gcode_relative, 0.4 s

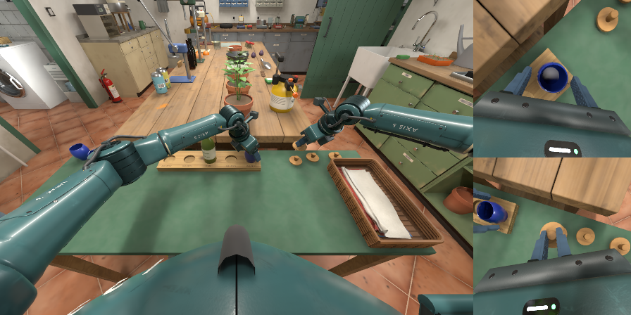R 574 -247 916, 43 24 -87, 51 -86 1, 17. L 577 -58 861, 24 -35 -90, -82 -57 0, 78. Base. Head 0 45. Camera 111 0 1297, 71 0 -71, 0 -100 0

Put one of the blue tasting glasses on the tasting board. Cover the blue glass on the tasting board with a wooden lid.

T1 G91 G1 X0.0 Y0.0 Z0.0 A0.0 B0.0 C0.0 S13.7
T2 G91 G1 X-10.5 Y9.2 Z34.3 A0.4 B-0.2 C-0.4 S77.8
